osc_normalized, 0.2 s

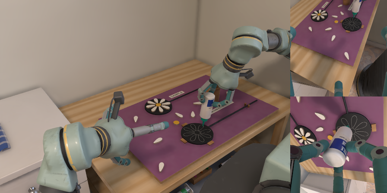R 425 -213 955, 38 3 -92, -54 82 -19, 33, tips 0 -27 146, 19 11 145, -22 12 146. L 417 126 1015, 29 -83 -48, -78 -49 39, 142, tips 0 82 147, 71 -41 147, -71 -41 147. Base. Camera 12 445 1430, 64 -57 -52, -68 -73 -3

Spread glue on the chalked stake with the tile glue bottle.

[-0.053, -0.002, -0.063, 0.000, 0.000, 0.000, 0.74, 0.000, 0.000, 0.000, 0.007, -0.006, 0.006, 0.000, 0.000, 0.000, 0.000, 0.000, 0.000, 0.000, 0.000, 0.000, -1.00, 0.000, 0.000, 0.000, 0.000, 0.000, 0.000, 0.000, 0.000, 0.000, 0.000, 0.000, 0.000]
